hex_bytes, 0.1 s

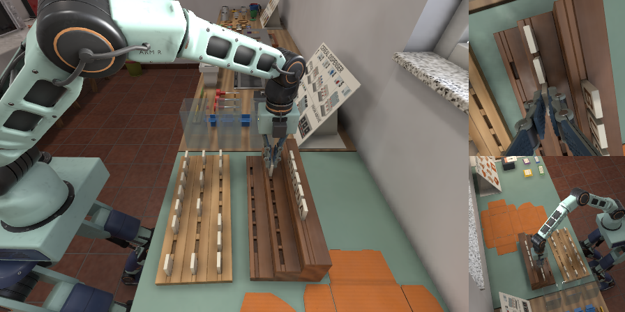R 103 467 469, 0 100 0, 100 0 -1, 7. Base. Camera 580, -1 69 73, 100 2 0

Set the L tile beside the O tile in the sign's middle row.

7FC800823800800800FFF800800800
